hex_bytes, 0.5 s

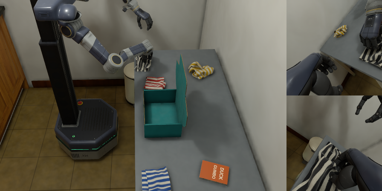R 3 1230 1641, 0 100 5, 3 -5 100, 4, tips 16 41 121, 21 60 124, 4 61 124, -13 58 122, -28 61 109. L 4 1101 1864, 12 99 -7, -87 14 47, 43, tips 15 -18 124, 21 -76 125, 4 -76 125, -12 -76 122, -27 -78 109. Base. Camera 2044, 0 69 72, 100 0 0

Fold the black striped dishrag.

7FA80A7217FD7F9801FFF7FE80F7FC8017EC8038007F48018008008007FF7EB8008008008008008008008E1800800800800800800800800800800800800800800800800800800
